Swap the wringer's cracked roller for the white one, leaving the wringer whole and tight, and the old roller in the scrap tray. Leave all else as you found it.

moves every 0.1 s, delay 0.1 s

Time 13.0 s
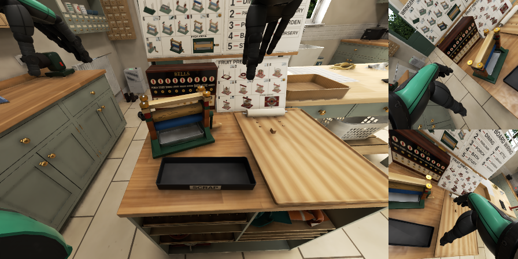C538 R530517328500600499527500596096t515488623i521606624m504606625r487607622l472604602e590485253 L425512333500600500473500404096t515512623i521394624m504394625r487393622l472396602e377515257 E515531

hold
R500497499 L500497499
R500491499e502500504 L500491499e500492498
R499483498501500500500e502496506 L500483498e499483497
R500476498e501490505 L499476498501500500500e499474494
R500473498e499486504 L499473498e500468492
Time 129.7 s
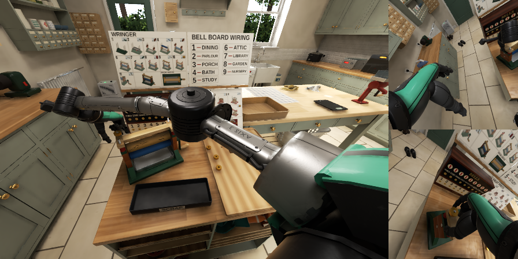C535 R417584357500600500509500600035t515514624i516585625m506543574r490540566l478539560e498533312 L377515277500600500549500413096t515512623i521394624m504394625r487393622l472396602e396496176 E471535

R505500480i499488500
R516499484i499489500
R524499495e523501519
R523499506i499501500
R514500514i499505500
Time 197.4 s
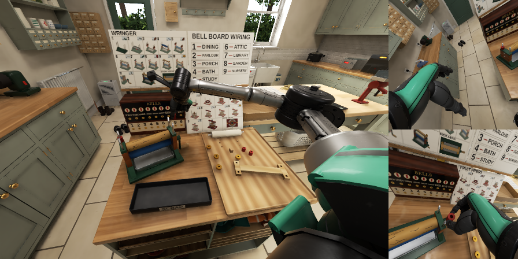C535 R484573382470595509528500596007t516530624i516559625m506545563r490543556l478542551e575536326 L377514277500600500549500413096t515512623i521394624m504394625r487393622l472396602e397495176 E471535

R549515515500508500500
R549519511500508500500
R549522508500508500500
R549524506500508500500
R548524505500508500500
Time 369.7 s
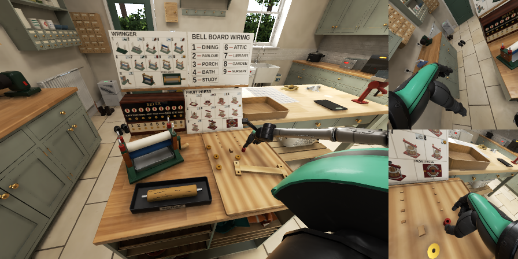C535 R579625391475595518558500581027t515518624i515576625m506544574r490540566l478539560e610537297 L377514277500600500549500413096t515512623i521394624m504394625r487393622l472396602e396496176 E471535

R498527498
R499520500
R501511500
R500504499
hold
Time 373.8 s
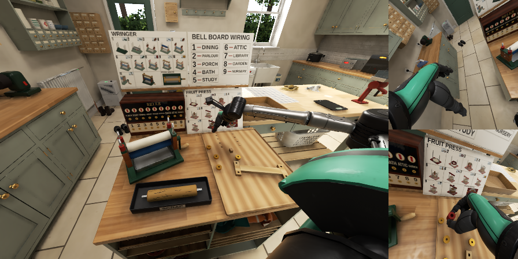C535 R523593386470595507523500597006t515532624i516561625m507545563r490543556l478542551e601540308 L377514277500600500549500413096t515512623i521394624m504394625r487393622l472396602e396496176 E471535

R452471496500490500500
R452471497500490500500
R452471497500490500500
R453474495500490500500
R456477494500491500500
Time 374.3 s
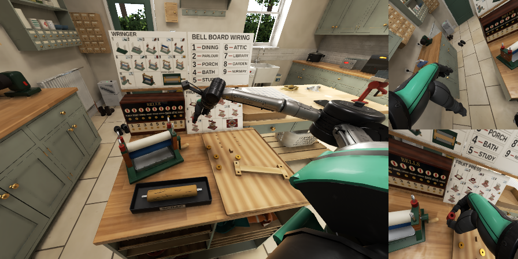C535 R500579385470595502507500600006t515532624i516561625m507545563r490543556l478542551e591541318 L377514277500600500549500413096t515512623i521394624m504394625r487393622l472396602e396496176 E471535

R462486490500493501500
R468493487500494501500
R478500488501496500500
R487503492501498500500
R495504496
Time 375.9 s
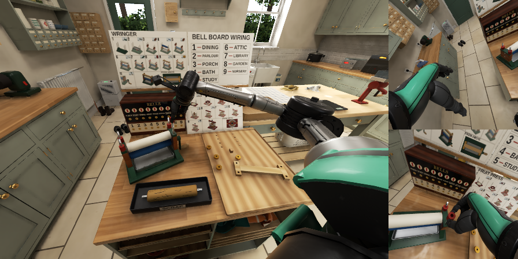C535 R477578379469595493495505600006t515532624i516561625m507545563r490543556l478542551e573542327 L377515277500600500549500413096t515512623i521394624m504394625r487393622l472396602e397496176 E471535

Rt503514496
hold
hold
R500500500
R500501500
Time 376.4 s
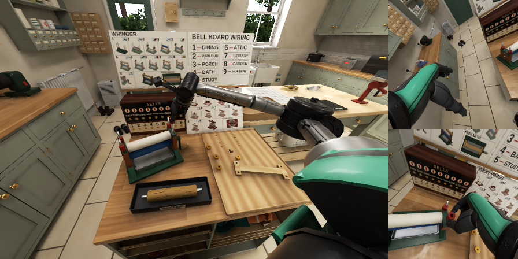C535 R477578379469595493495505600006t517532624i516561625m507545563r490543556l478542551e573542327 L377515277500600500549500413096t515512623i521394624m504394625r487393622l472396602e397496176 E471535

R500502500
R500504500
R500505500
R500506500
R500506500
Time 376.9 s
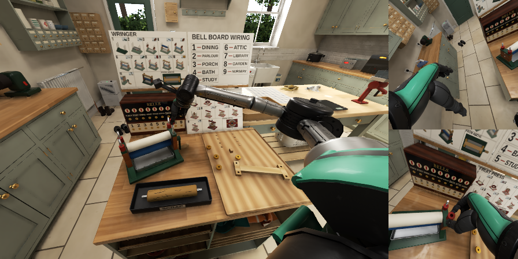C535 R477580379469595493495505600006t517532624i516561625m507545563r490543556l478542551e573543327 L377514277500600500549500413096t515512623i521394624m504394625r487393622l472396602e397496176 E471535

R500506501t500514496
R500506501
R500506500
R500505500
R500505500
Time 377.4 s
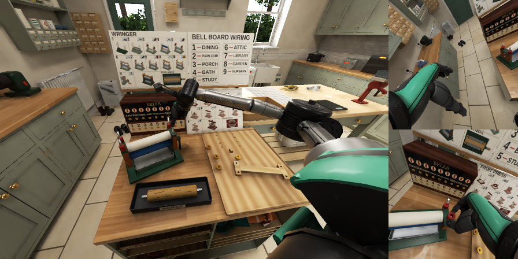C535 R477583379469595493495505600006t516532624i516561625m507545563r490543556l478542551e573544327 L377514277500600500549500413096t515512623i521394624m504394625r487393622l472396602e396496176 E471535

R500505500
R500504500
hold
hold
R500512499503500500500
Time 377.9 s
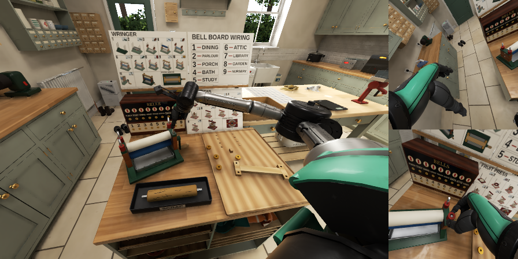C535 R477585379469595493495505600006t516532624i516561625m507545563r490543556l478542551e573545326 L377514277500600500549500413096t515512623i521394624m504394625r487393622l472396602e396496176 E471535

R500522497505500500500
R500523497504500500500
R500516499
R500509499
hold
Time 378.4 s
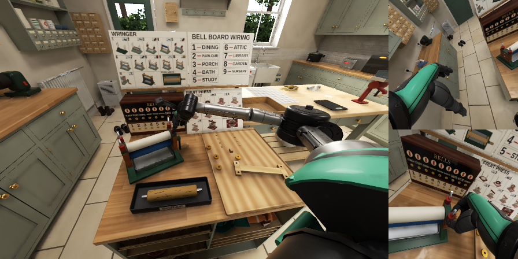C535 R477594379469595498495500600006t516532624i516561625m507545563r490543556l478542551e574548325 L377514277500600500549500413096t515512623i521394624m504394625r487393622l472396602e396496176 E471535

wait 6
Rt500507498i501493498
R499499499t500499500i500499500
Ri500501500
Rt500498500i500501500
Rt500498500i500502500
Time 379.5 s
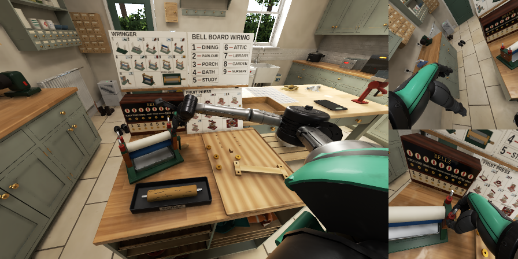C535 R477594379469595498495500600009t516531625i516564625m507545563r490543556l478542551e574548326 L377514277500600500549500413096t515512623i521394624m504394625r487393622l472396602e396496176 E471535

Rt500497500i500502500
Rt500491500i500509500m500498503r500498504l500499503
Rt500487500i500513500m500499506
Rt500483500i500517500r500498507l501498506
Rm500500506r500500504l501499503
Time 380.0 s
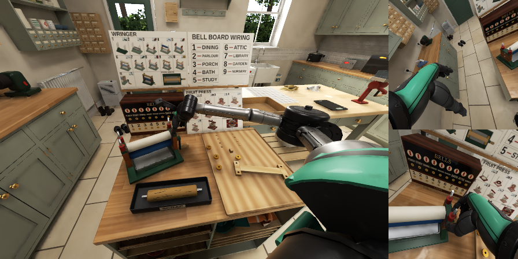C535 R477594379469595498495500600028t516518625i515577626m507544568r490541560l478540554e574548326 L377514277500600500549500413096t515512623i521394624m504394625r487393622l472396602e397496176 E471535

Rm500500506r500500504
Rt499497500r500500502l500500502
Rr500500502
Rr500500502
Rl500500502
Rr500499501
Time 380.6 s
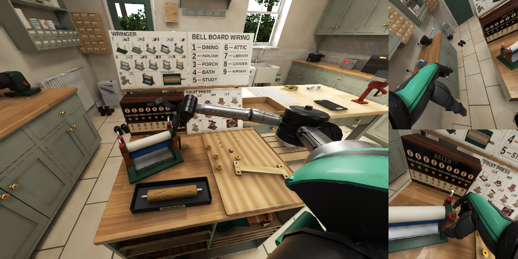C535 R477594379469595498495500600039t515510625i515583626m507544574r490541565l478539558e574548326 L377514277500600500549500413096t515512623i521394624m504394625r487393622l472396602e397496176 E471535

R501492500r500499501
R501477500
R500465500
R500462499
R502468501
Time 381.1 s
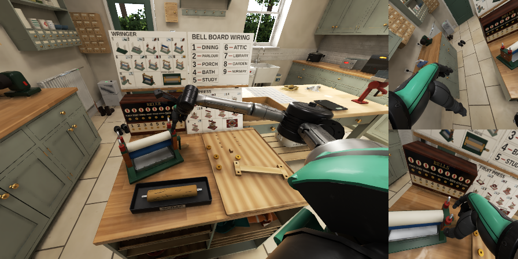C535 R477582379469595498495500600039t515510625i515583626m507544574r490540566l478539559e574544326 L377514277500600500549500413096t515512623i521394624m504394625r487393622l472396602e396496176 E471535

R506477504
R514488508500501499500
R523495513500501498500
R533502514500501497500
R540508510500501497500
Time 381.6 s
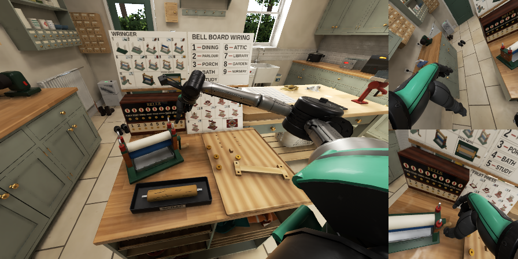C535 R486576383472596499496500600039t515510625i515583626m507544574r490540566l478539559e579542324 L377515277500600500549500413096t515512623i521394624m504394625r487393622l472396602e397496176 E471535

R545514501500502496500
R546519492500502496500
R547523487500501496500
R547524485500501496500
R548524484499502496500
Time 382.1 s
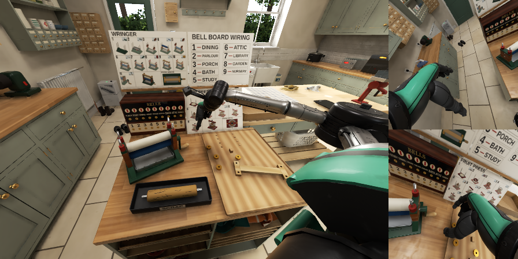C535 R508585381478597500499500600039t515510625i515583626m507544574r490540566l478539559e593541316 L377514277500600500549500413096t515512623i521394624m504394625r487393622l472396602e396496176 E471535

R548525484499502496500
R548525485499502496500
R547525485499501496500
R547524485500501496500
R548524485500502496500
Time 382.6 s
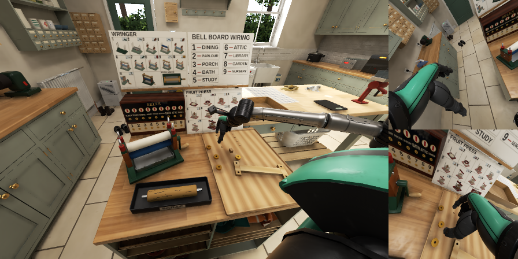C535 R536599372485599500502500600039t515510625i515583626m507544574r490540566l478539559e611535296 L377514277500600500549500413096t515512623i521394624m504394625r487393622l472396602e396496176 E471535

R548524484499502496500e516490470
R547525484499502496500e514490470
R547524485500502496500
R548526485500501495500
R548524485500501496500
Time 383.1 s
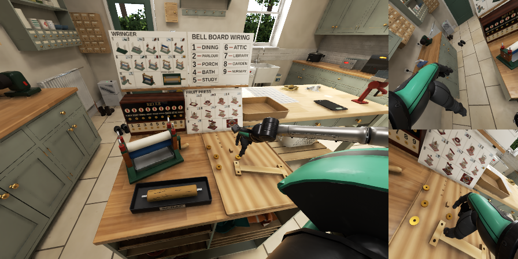C535 R562612364493600500505500600039t515510625i515583626m507544574r490540566l478539559e617528281 L377514277500600500549500413096t515512623i521394624m504394625r487393622l472396602e396496176 E471535

R548525485499502496500
R545523486499502496500
R540520487500502496500
R532517490
R522513493500501498500
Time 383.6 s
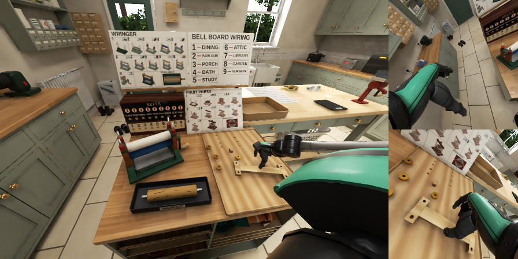C535 R584624356499600500508500600039t515510625i515583626m507544574r490540566l478539559e619524274 L377514277500600500549500413096t515512623i521394624m504394625r487393622l472396602e396496176 E471535

R512508496
R505503499
R501501500
hold
hold
Ri500501500m500500501
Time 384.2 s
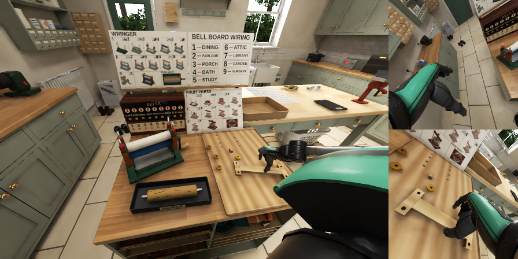C535 R588626355500600500509500600039t515510625i515583626m507544574r490540566l478539559e619524274 L377514277500600500549500413096t515512623i521394624m504394625r487393622l472396602e396496176 E471535

Rt500495500i501507501m499500512
Rt500487501i504514501m498513535
Rt500481499i506519499m499544548
Rt501483498i507515498m500558538
Rm502549517
Rm501526502
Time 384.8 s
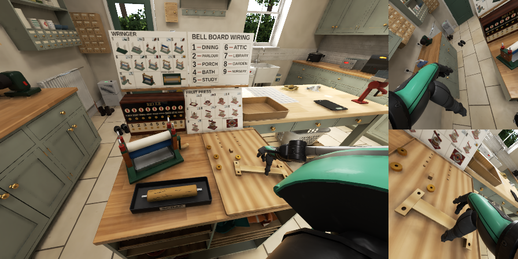C535 R588626355500600500509500600084t515493624i521603625m505580623r490540566l478539559e619524274 L377514277500600500549500413096t515512623i521394624m504394625r487393622l472396602e397496176 E471535

hold
hold
R500505499t500505502i500495501m500494500
R500510499t500511502i500489501m500488500
R501512499t499511501i500490500m500488500
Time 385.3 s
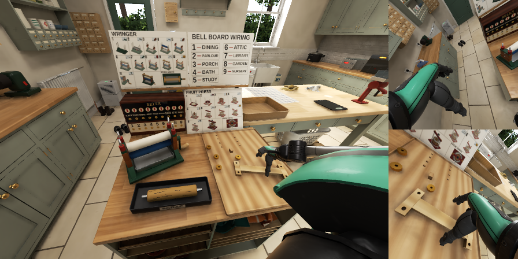C535 R588627355500600500508500600096t516490624i523600626m506602625r490540566l478539559e619525274 L377514277500600500549500413096t515512623i521394624m504394625r487393622l472396602e397496176 E471535

R501512499t499511500m500489500
R500512499i500494499m500488500e500509504
R500513499t500504499i500491500m500495500e500510504
R501512500t500503498i500496500m500495500
R500511500i500496500
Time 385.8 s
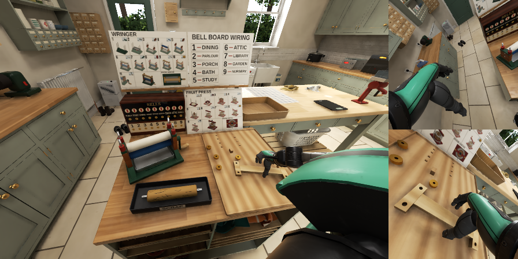C535 R588634355500600500509500600068t515503625i523586626m506586625r490540566l478539559e619529277 L377515277500600500549500413096t515512623i521394624m504394625r487393622l472396602e396496176 E471535

R500507500t500503500m500497500
Rt500505500
Rm500498500
Rt500501500m501500500
Rt500502500i500499500m500498500
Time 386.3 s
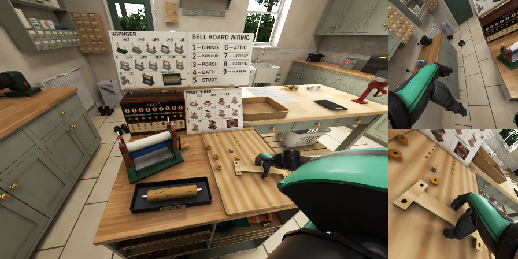C535 R588637355500600500508500600059t515510624i523584626m506583626r490540566l478539559e618530278 L377515277500600500549500413096t515512623i521394624m504394625r487393622l472396602e396496176 E471535

Rt500502500m500498500
Rt500505500i501496500m500495500
Rt500505500i501496500m500495500
Rt500505500i500495500m500495500
Rt500504500i500495500m500494500
Rt500504500i500495500m500495500
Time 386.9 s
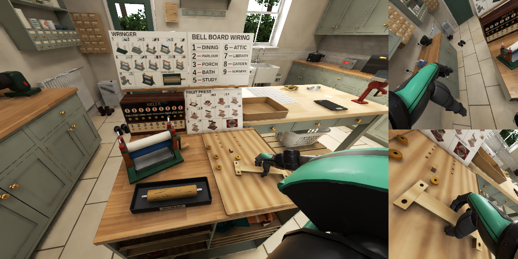C535 R588637355500600500509500600046t515516624i524578626m506576626r490540566l478539559e618530278 L377515277500600500549500413096t515512623i521394624m504394625r487393622l472396602e396496176 E471535

Rt500504500i500494500m500494500
Rt500504500i500494500m500494500
Rt500504500i500494500m500494500
Rt500504500i500494500m500500499
Rt500501500i500494500
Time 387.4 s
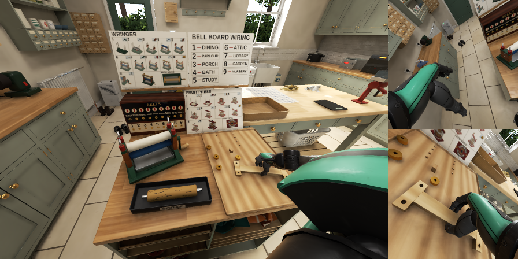C535 R588637355500600500509500600035t515520625i524570626m506569626r490540566l478539559e618530278 L377515277500600500549500413096t515512623i521394624m504394625r487393622l472396602e396496176 E471535

Ri500498500m500498500
Rt501509498i499495498m500493499r500500499l501500499
Rt501518496i499492497m500490497r500500497l501500497
Rt502523494i498489497m500489496
Rr500500497
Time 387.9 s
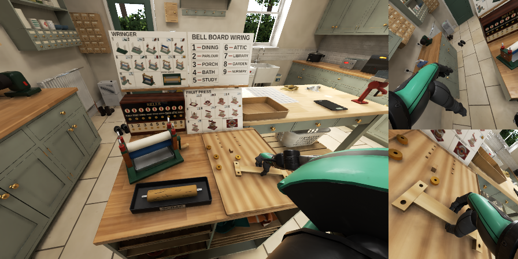C535 R588637355500600500509500600031t515521624i524568625m506568625r490540564l479539557e618530278 L377515277500600500549500413096t515512623i521394624m504394625r487393622l472396602e396496176 E471535

R500497500t502522494r500500497l500500498
R500485500l501501498
R498472501i499489497m499489496r500500497l501501498
R492466506500499500500r500500497l500501498
R484467511500498500500
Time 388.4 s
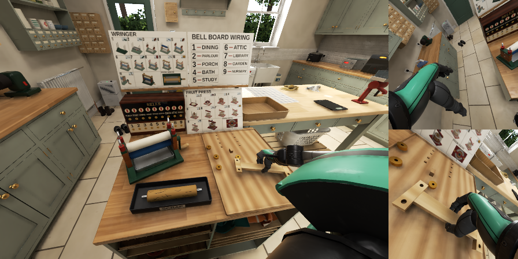C535 R587629355500600500509500600031t515522624i523568625m506568625r490540560l479540554e619527275 L377515277500600500549500413096t515512623i521394624m504394625r487393622l472396602e396496176 E471535

R476471518500496500500r500501497l500500498
R469474523500495500500
R464474527500495500500l500501498e497510517
R463472528500495500500
R462471528500495500500t501521494r499501499
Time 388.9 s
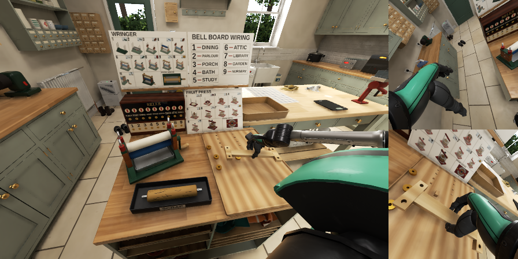C535 R570613368500600500500500600031t515522624i524568625m506568625r491541557l478541551e617528282 L377515277500600500549500413096t515512623i521394624m504394625r487393622l472396602e396496176 E471535

R462472527500494500500
R462472528501494500500
R462472529501495500500t501521495r500502499
R462472528501495500500
R462472528500494500500
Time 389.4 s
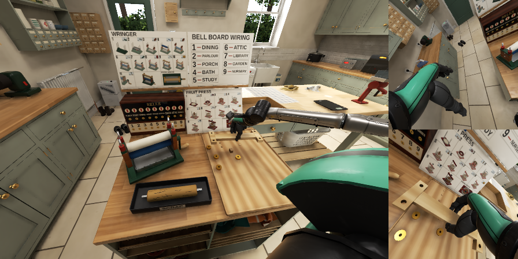C535 R552600381500600500491500600031t515522624i524568625m506568625r490543556l478542551e612533293 L377514277500600500549500413096t515512623i521394624m504394625r487393622l472396602e396496176 E471535

R462471528500494500500
R462471528501495500500
R462471528501495500500
R462472528501495500500e467506531
R461473526501495500500e465500530
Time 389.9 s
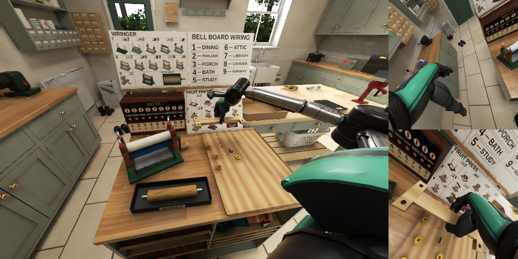C535 R530584398500600499480501598031t515522624i524568625m506567625r490543556l478542551e595541314 L377515277500600500549500413096t515512623i521394624m504394625r487393622l472396602e396496176 E471535

R459473524501494500500e463500527
R456476517500494500500e462501524
R452479508500494501500e464498520
R450486496501494500500
R450491486501494500500
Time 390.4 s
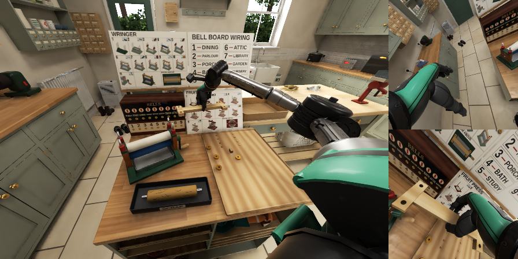C535 R509574405500600499470501596031t515522624i524568625m506567625r490543556l478542551e580540324 L377515277500600500549500413096t515512623i521394624m504394625r487393622l472396602e397496176 E471535

R451494478501494500500
R453498473501494500500
R453499472500495500500
R453499472500495500500
R453499472500495501500
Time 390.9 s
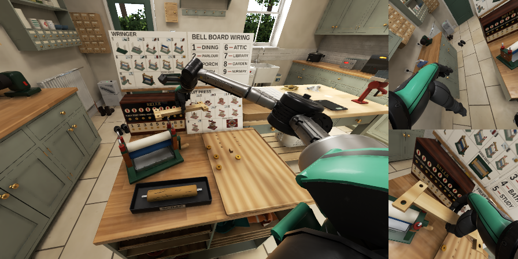C535 R481572391500600500460500592031t515522624i524568625m506567625r490543556l478542551e564540329 L377514277500600500549500413096t515512623i521394624m504394625r487393622l472396602e396496176 E471535

R453500472500494501500
R456499474500494500500
R460499476500495500500
R468499480500496500500
R476501485500497500500
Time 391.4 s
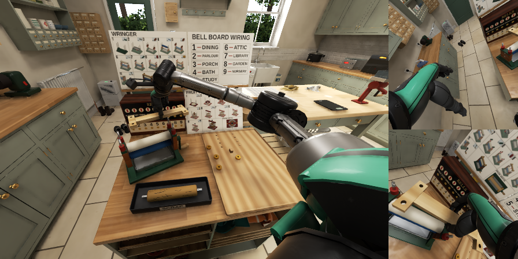C535 R459572378500600500451500587031t515522624i524568625m506567625r490543556l478542551e551540331 L377515277500600500549500413096t515512623i521394624m504394625r487393622l472396602e397496176 E471535

R484507491
R490513494
R496510497
R499503499
hold
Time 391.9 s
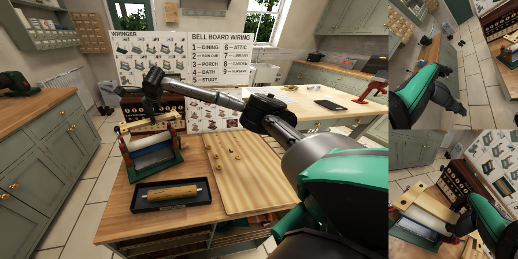C535 R454576376500600500450500587031t515522624i524568625m506567625r490543556l478542551e547542331 L377514277500600500549500413096t515512623i521394624m504394625r487393622l472396602e397496176 E471535

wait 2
R492499495497499500500
R485500490495498500500
R484501490496498500500
R489502493497499500500
R495504496
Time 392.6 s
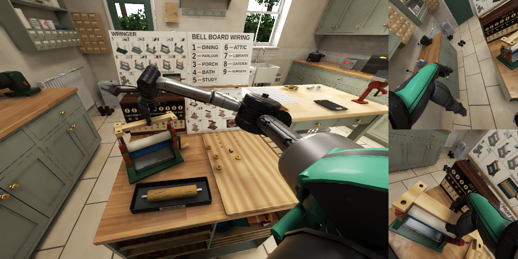C535 R449576372500600495449504586031t515522624i524568625m506567625r490543556l478542551e542542331 L377515277500600500549500413096t515512623i521394624m504394625r487393622l472396602e397496176 E471535

R499506498
R500505500
hold
hold
hold
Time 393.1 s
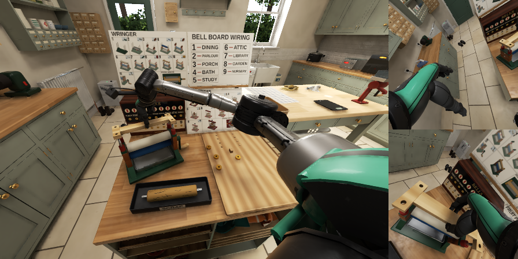C535 R448579372500600494449505586031t515522624i524568625m506567625r490543556l478542551e542543331 L377514277500600500549500413096t515512623i521394624m504394625r487393622l472396602e396496176 E471535

hold
R501500499
R501502500
R501504500
R500505500
